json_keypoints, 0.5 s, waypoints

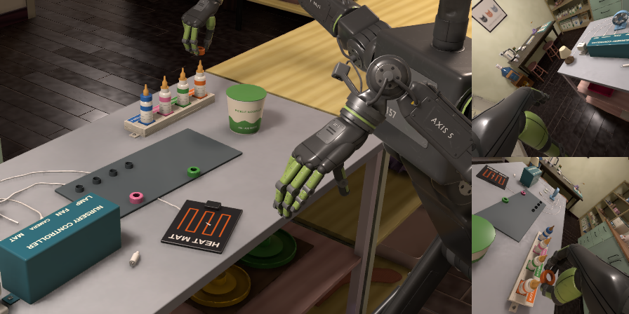R 239 -760 1030, 1 0 -100, 94 33 1, 24, tips 15 28 124, 24 66 125, 6 67 125, -10 43 56, -22 42 51. L 482 266 1186, 0 0 -100, -100 0 0, 96, tips 15 12 123, 21 -106 124, 4 -106 125, -13 -107 122, -28 -104 102. Base. Camera 1068 1163 1840, -39 -78 -48, -90 43 4
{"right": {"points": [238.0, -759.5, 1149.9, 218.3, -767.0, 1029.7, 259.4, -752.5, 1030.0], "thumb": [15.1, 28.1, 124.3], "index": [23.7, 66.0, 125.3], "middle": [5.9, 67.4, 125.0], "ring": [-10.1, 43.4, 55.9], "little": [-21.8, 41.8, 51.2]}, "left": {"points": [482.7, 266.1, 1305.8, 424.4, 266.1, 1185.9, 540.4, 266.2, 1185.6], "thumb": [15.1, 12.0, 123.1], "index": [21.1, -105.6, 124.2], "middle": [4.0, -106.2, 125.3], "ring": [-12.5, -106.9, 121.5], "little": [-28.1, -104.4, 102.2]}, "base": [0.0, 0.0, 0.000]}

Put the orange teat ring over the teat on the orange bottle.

{"right": {"points": [237.3, -760.4, 1142.9, 225.3, -766.3, 1022.8, 252.5, -755.7, 1023.1], "thumb": [16.1, 44.0, 120.0], "index": [22.6, 58.8, 123.2], "middle": [5.8, 60.2, 122.6], "ring": [-10.4, 42.8, 56.0], "little": [-21.2, 41.0, 51.4]}, "left": {"points": [482.8, 267.5, 1305.4, 424.6, 267.3, 1185.5, 540.6, 267.4, 1185.3]}, "base": [0.0, 0.0, -0.001]}
